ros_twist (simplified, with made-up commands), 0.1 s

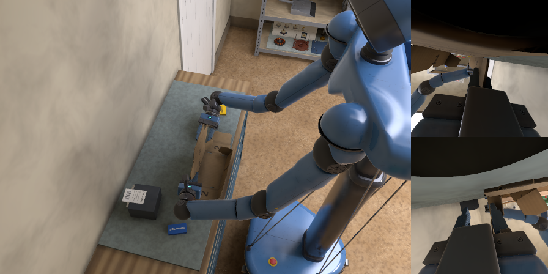R 551 -144 48, 10 91 -40, -99 10 0, 48. L 530 70 56, 7 -93 -35, 100 7 1, 6. Base. Camera 280 836 1336, 16 -60 -78, -97 -26 0

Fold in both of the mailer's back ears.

right_twist: {linear: {x: -0.029, y: 0.104, z: -0.005}, angular: {x: 0.10, y: 0.08, z: 0.20}}
right_gripper: {position: 0.048}
left_twist: {linear: {x: -0.002, y: 0.002, z: 0.001}, angular: {x: 0.08, y: -0.03, z: -0.12}}
left_gripper: {position: 0.000}
cmd_vel: {linear: {x: 0.000, y: 0.000}, angular: {z: 0.00}}
